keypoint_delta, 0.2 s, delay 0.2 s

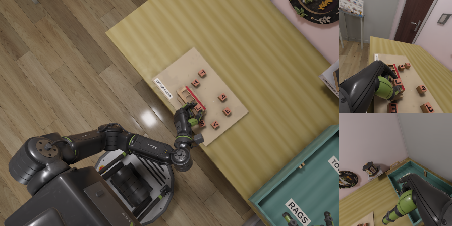R 362 673 -181, -7 56 83, 99 15 -2, 72, tips 15 -12 123, 16 105 124, 7 43 75, -10 40 66, -21 39 60. L 107 931 143, 64 58 50, 63 -2 -78, 6, tips 15 -32 123, 15 -63 125, 6 -45 63, -10 -43 56, -22 -41 51. Base. Camera 988, 0 99 14, 100 0 0

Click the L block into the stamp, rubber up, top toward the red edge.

R500500500504501500495500500t500500500i500500500m500500501r500500501l500500500 L500503500497500504505499494t505470487i506532485m500500500r500500500l500500500 B500500500
